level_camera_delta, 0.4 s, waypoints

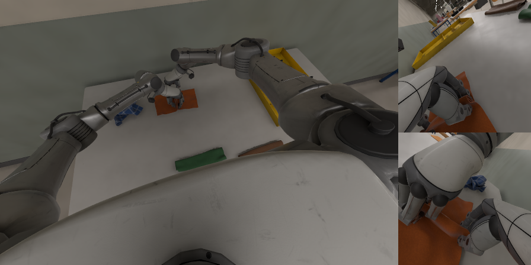R -155 639 590, -1 100 0, -97 -1 -22, 0, tips 18 45 133, 25 60 135, 6 58 134, -11 46 60. L -129 640 484, 1 100 0, -97 1 -23, 1, tips 17 -41 133, 26 -58 135, 7 -58 134, -11 -46 61. Base. Camera 1461, 0 90 43, 100 0 0

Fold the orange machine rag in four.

R501474501t501512495i499493497m500494497r500500500 L501474499500500500499t501487495i498508497m500507497r500501500 B500500500
